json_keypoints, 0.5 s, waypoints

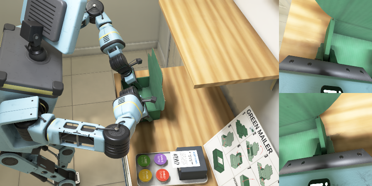R 551 -98 21, 47 1 -88, 2 -100 0, 9. L 538 130 23, 50 -1 -87, 0 -100 1, 13. Base. Camera 325 -985 1188, 13 67 -73, 98 -18 1
{"right": {"points": [494.9, -99.2, 126.8, 550.9, -83.3, 20.9, 551.4, -112.5, 20.8]}, "left": {"points": [478.5, 131.0, 127.5, 538.1, 114.1, 23.4, 538.0, 146.6, 23.2]}, "base": [0.0, 0.0, 0.000]}

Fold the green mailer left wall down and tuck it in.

{"right": {"points": [492.2, -101.1, 119.5, 551.5, -89.0, 15.4, 552.0, -109.5, 15.4]}, "left": {"points": [480.5, 130.2, 126.9, 539.8, 117.3, 22.6, 539.6, 143.7, 22.5]}}
